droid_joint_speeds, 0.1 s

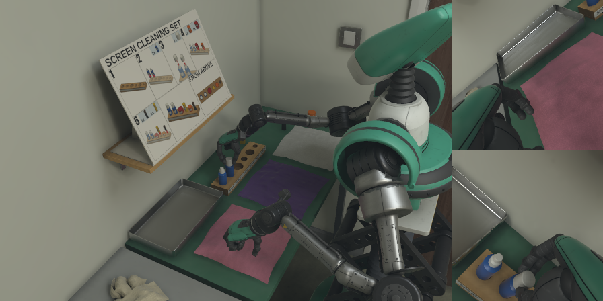R joints 46 14 -46 90 18 -79 39, 568 -13 95, 0 4 -100, 99 13 0, 14, tips 14 30 124, 24 59 125, 6 60 125, -11 43 56, -22 42 51. L joints -41 44 30 143 39 -65 22, 326 329 87, -1 -1 -100, -100 0 1, 47, tips 15 -16 124, 24 -77 125, 7 -78 125, -10 -40 66, -22 -39 60. Torso joints 283. Base. Camera -90 1070 1029, 43 -70 -57, -87 -49 -5

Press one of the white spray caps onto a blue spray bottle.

[-0.02, 0.01, 0.00, 0.00, -0.01, 0.02, 0.00, 1.00, -0.006, 0.010, -0.003, 0.004, 0.008, 0.017, 0.000, 0.000, 0.000, 0.000, 0.000, 0.000, 0.000, 0.000, 0.000, 0.00, 0.00, 0.00, 0.00, 0.00, 0.00, 0.00, 0.51, 0.000, 0.000, 0.000, 0.000, 0.000, 0.000, 0.000, 0.000, 0.000, 0.000, 0.000, 0.000, 0.000, 0.000, 0.000, 0.000, 0.000, 0.000, 0.00]
